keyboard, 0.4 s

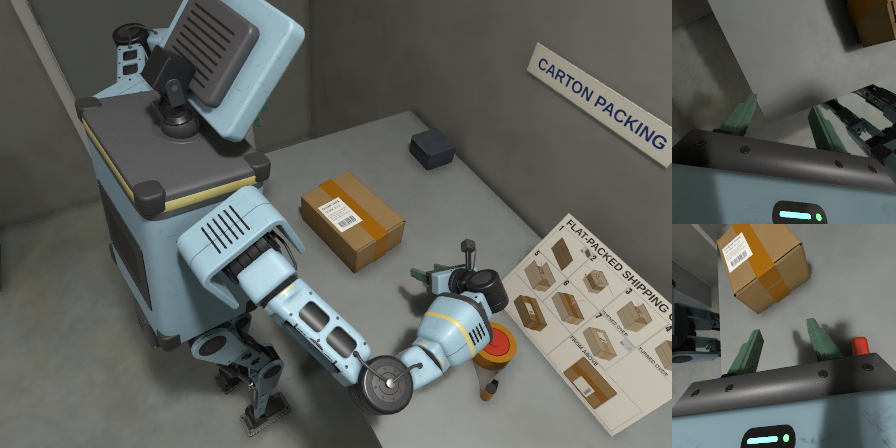R 248 915 636, -41 62 67, 91 21 36, 59. L -210 837 1157, 20 98 -3, -13 0 -99, 70. Base. Camera 1066, 2 76 65, 100 -2 0

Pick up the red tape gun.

R> d25 f10 s18 k21 e24 j25
